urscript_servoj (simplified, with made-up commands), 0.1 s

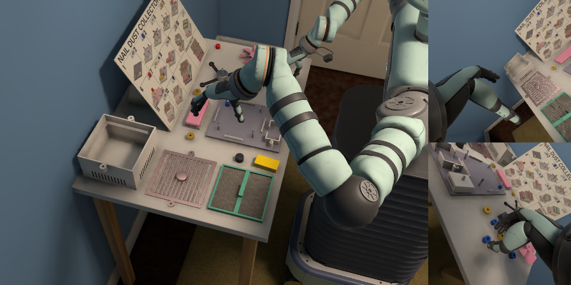R joints 30 74 -54 137 42 -65 75, 367 -210 45, 0 0 -100, 92 40 0, 28, tips 12 19 105, 20 60 106, 5 59 106. L joints 76 95 -38 120 116 -97 78, 468 309 377, 0 0 -100, -100 0 0, 81, tips 13 10 103, 18 -89 104, 3 -90 105. Torso joints 223. Base. Camera 287 992 1166, 17 -60 -78, -96 -28 1
right: servoj([0.5190, 1.2848, -0.9431, 2.3880, 0.7316, -1.1389, 1.3136])
right: rq_move(166)
right: set_thumb([0.012, 0.019, 0.105])
right: set_index([0.020, 0.060, 0.106])
right: set_middle([0.005, 0.059, 0.106])
left: servoj([1.3215, 1.6501, -0.6596, 2.0860, 2.0188, -1.7010, 1.3615])
left: rq_move(0)
left: set_thumb([0.013, 0.010, 0.103])
left: set_index([0.018, -0.089, 0.104])
left: set_middle([0.003, -0.090, 0.105])
set_torso([0.223])
set_base([0.000, 0.000, 0.0000])

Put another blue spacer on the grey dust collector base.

right: servoj([0.4826, 1.2406, -0.9612, 2.3349, 0.6607, -1.1030, 1.2933])
right: rq_move(190)
right: set_thumb([0.013, 0.024, 0.104])
right: set_index([0.020, 0.057, 0.105])
right: set_middle([0.005, 0.056, 0.105])
set_base([0.000, 0.000, 0.0002])
